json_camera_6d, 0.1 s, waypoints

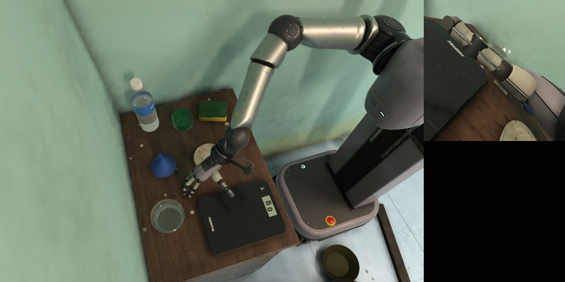R -20 141 890, -3 67 74, -90 30 -30, 81, tips 103 3 28, 18 92 103, 3 102 102, -11 97 100. Camera 857, 0 -49 -87
{"arm": {"position": [-0.020, 0.141, 0.890], "rotation": [0.425, 0.683, -0.595, -0.905, 0.297, -0.305], "gripper": 0.081, "thumb": [0.103, 0.003, 0.028], "index": [0.018, 0.092, 0.103], "middle": [0.003, 0.102, 0.102], "ring": [-0.011, 0.097, 0.100]}}

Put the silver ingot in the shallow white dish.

{"arm": {"position": [-0.035, 0.121, 0.863], "rotation": [0.302, 0.753, -0.584, -0.953, 0.221, -0.208], "gripper": 0.081, "thumb": [0.103, 0.003, 0.028], "index": [0.018, 0.094, 0.103], "middle": [0.003, 0.102, 0.102], "ring": [-0.011, 0.097, 0.100]}}
